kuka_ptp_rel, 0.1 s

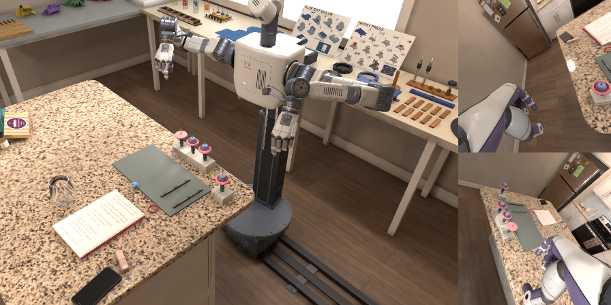R joints -43 74 81 135 105 -86 5, 329 -351 280, 0 0 -100, 86 50 0, 40, tips 15 9 117, 15 85 118, 6 43 74, -10 40 66, -21 39 60. L joints 137 75 -118 121 -103 80 -120, 490 350 281, -1 0 -100, -97 -25 1, 14, tips 15 -26 125, 15 -67 125, 6 -43 74, -10 -40 66, -21 -39 60. Torso joints 762. Base. Camera 1412 837 1072, -63 -47 -62, -62 78 3

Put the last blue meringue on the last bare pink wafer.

R: PTP_REL {A1 0.09, A2 -0.08, A3 0.15, A4 0.16, A5 0.09, A6 -0.13, A7 0.11}
R: GRIP(40.2)
L: PTP_REL {A1 0.11, A2 0.22, A3 0.04, A4 0.16, A5 0.00, A6 0.10, A7 -0.06}
L: GRIP(14.0)
SET_base({forward -2.1, left -27.1, turn_left -3.38})
